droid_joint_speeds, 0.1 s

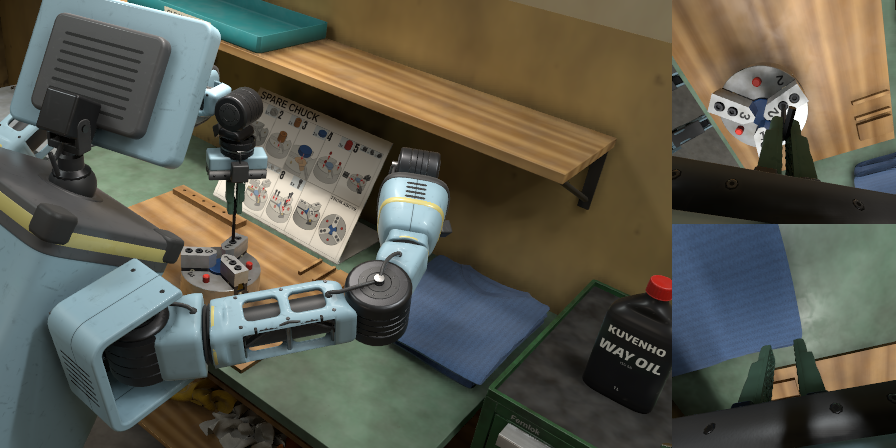R joints 131 42 -83 73 -87 106 -58, 600 -322 162, 0 -1 -100, -100 0 0, 22. L joints 152 12 -102 88 120 -87 130, 480 8 188, 0 0 -100, 84 -54 0, 6. Torso joints 354. Base. Camera -377 -901 893, 69 52 -50, 65 -75 11

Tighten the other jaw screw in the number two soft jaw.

[0.00, 0.00, 0.00, 0.00, 0.00, 0.00, 0.00, 0.80, -0.01, -0.03, -0.02, -0.04, 0.01, 0.02, 0.12, 1.00, 0.000, 0.000, 0.000, 0.00]
